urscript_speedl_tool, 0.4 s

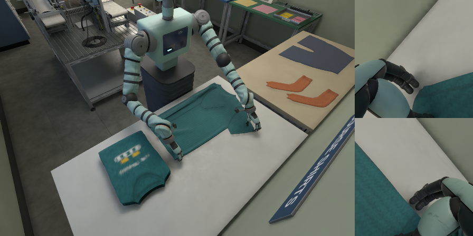R -1 908 453, 0 100 0, 63 0 -78, 52, tips 12 7 105, 18 71 106, 3 71 106. L 482 908 646, 6 100 -7, -62 9 78, 44, tips 13 -11 104, 18 -67 105, 4 -67 105. Base. Camera 928, 0 78 62, 100 0 0

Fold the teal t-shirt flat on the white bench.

speedl(in_tool([0.001, 0.000, 0.017, 0.00, 0.00, 0.00]), a=5) # right
rq_move(92) # right
set_thumb([0.000, 0.000, 0.000]) # right
set_index([0.000, 0.000, 0.000]) # right
set_middle([0.000, 0.000, 0.000]) # right
speedl(in_tool([0.001, 0.003, 0.014, 0.00, 0.00, 0.00]), a=5) # left
rq_move(116) # left
set_thumb([0.000, 0.000, 0.000]) # left
set_index([0.000, 0.000, 0.000]) # left
set_middle([0.000, 0.000, 0.000]) # left
set_base([0.000, 0.000, 0.000])
